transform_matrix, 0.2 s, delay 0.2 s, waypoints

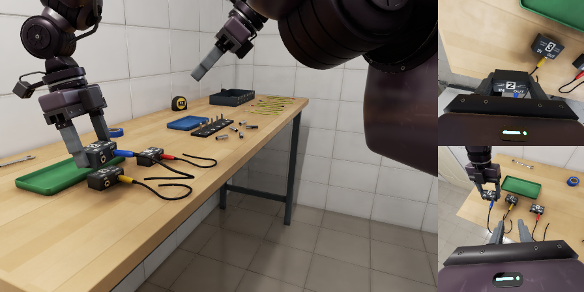R 412 277 247, 21 64 -74, 95 -31 0, 30. L 383 486 108, -16 -25 -96, 84 -54 -1, 70. Camera -199 458 301, 89 -33 -31, -34 -94 1
right matrix: 0.233 0.950 0.208 0.412 0.706 -0.312 0.635 0.277 0.669 -0.001 -0.744 0.247; gripper: 0.030
left matrix: 0.511 0.844 -0.163 0.383 0.808 -0.536 -0.245 0.486 -0.294 -0.007 -0.956 0.108; gripper: 0.070

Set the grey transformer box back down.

right matrix: 0.233 0.950 0.207 0.412 0.709 -0.311 0.633 0.277 0.666 -0.001 -0.746 0.247
left matrix: 0.511 0.845 -0.160 0.382 0.808 -0.535 -0.246 0.486 -0.293 -0.004 -0.956 0.054; gripper: 0.050
